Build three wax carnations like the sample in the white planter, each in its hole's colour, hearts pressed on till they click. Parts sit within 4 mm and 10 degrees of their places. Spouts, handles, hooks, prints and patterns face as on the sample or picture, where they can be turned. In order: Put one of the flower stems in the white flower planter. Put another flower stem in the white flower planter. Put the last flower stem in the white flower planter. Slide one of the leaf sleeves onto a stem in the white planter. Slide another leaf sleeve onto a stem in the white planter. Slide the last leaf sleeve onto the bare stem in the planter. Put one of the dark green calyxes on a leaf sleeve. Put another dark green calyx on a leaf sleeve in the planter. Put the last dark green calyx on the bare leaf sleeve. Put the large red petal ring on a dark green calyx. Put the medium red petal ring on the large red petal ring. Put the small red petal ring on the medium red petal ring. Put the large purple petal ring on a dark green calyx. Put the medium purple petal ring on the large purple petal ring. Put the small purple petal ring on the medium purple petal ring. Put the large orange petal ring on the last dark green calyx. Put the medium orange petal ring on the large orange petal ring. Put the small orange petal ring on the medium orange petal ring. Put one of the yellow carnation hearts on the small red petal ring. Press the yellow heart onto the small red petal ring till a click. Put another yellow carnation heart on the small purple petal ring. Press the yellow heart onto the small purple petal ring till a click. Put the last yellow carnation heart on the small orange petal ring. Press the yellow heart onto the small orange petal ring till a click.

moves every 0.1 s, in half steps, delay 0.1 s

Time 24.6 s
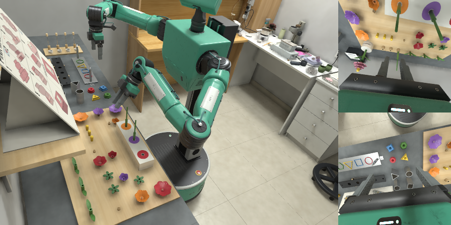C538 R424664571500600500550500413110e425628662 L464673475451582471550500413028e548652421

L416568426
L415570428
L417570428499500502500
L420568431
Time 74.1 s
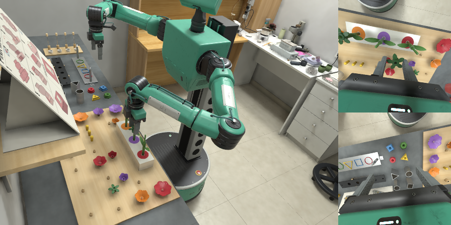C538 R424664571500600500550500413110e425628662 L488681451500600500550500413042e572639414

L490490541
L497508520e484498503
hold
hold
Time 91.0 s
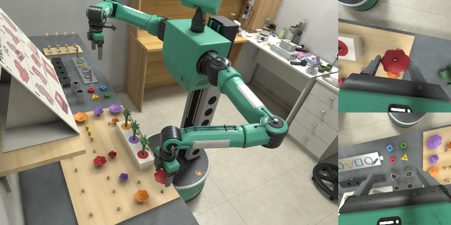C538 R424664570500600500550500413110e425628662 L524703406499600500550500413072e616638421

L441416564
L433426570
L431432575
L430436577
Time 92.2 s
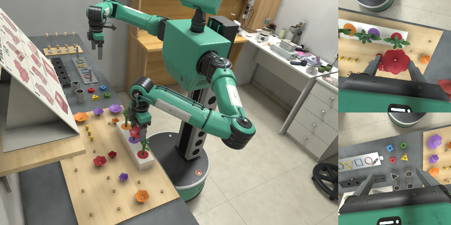C538 R424664571500600500550500413110e425628662 L494677438500600500550500413072e583638414

hold
hold
hold
L504500499
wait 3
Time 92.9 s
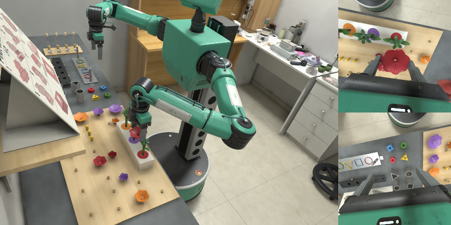C538 R424664571500600500550500413110e425628662 L494677437500600500550500413072e583638414

L516500510e511490500
L529500519e523492500
L533500520500498500500
L528504516
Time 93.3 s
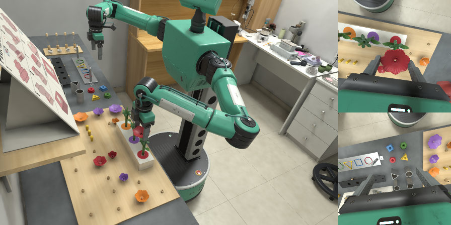C538 R424664571500600500550500413110e425628662 L498677440500600500550500413072e586637414

L519504511
L512504508
L507510505
L503516503
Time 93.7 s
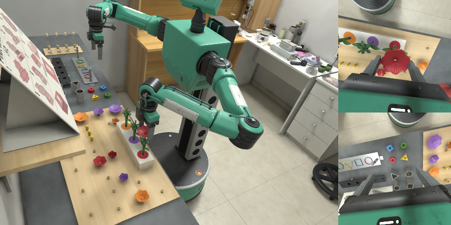C538 R424664571500600500550500413110e425628662 L502679442500600500550500414072e590637415

L501520503
L502522501
L502522501
L501522503
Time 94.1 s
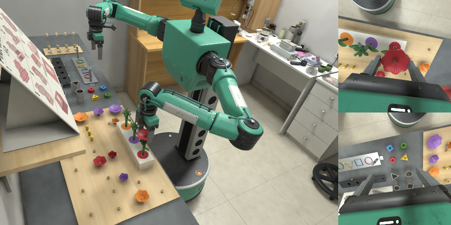C538 R424664571500600500550500413110e425628662 L502684442500600500550500414072e590639415

L501518503
L502512501
L502506501
hold
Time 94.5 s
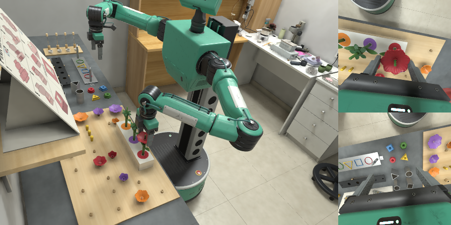C538 R424664571500600500550500413110e425628662 L502688442500600500550500414072e591640415

hold
L501498503500500500512
hold
hold
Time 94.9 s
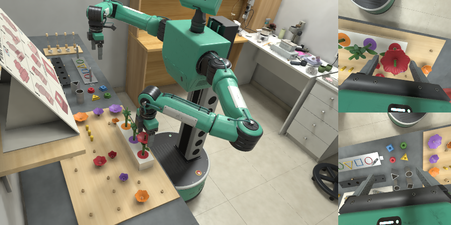C538 R424664571500600500550500413110e425628662 L502688442500600500550500414084e591640415

L502498501
L502496501
L500484500
L496470501500504500500
L478452496500510500500
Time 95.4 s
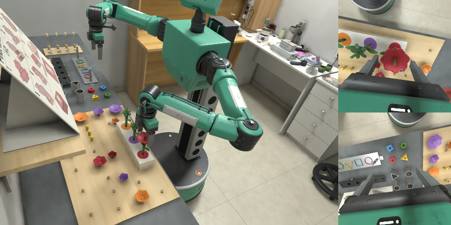C538 R424664570500600500550500413110e425628662 L501685442500600500550500413084e590640415

L457448491500516500500
L433490485500522500500
L418544479500528500500e425512501
L414572478498532499500
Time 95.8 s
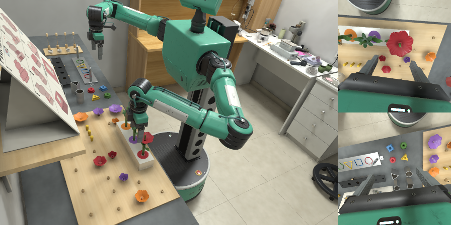C538 R424664571500600500550500413110e425628662 L490681439500600501537501407084e581639414

L416578479497532501500
L417582481499532502500
L420580480499530502500
L426574482499524502500
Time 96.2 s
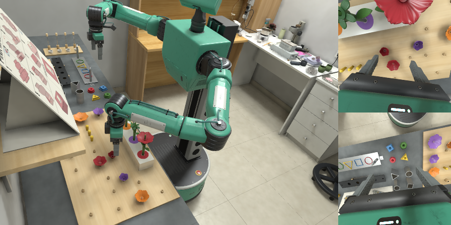C538 R424664571500600500550500413110e425628662 L471698434501600501513501401084e564645416

L433566485499518502500
L453550490497512501500
L473530493
L489512496
